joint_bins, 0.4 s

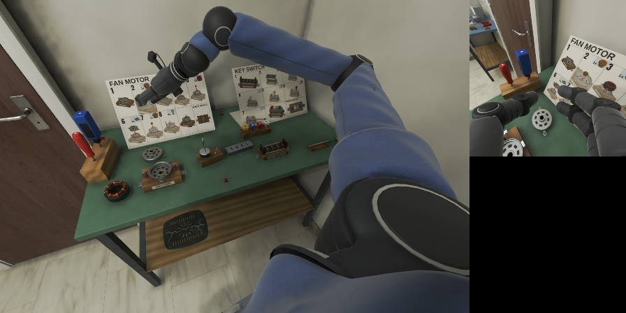R joints 87 62 -67 126 -60 -16 -150, 791 -194 270, 68 45 -58, 52 -86 -5, 31, tips 0 -28 176, 15 26 178, -15 26 178. Torso joints 570. Base. Camera 120 -58 571, 57 -45 -69, -62 -79 0

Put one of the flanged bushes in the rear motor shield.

155 132 88 118 110 128 145 53 128 128 128 128 128 128 128 128 128 128 128 128 128
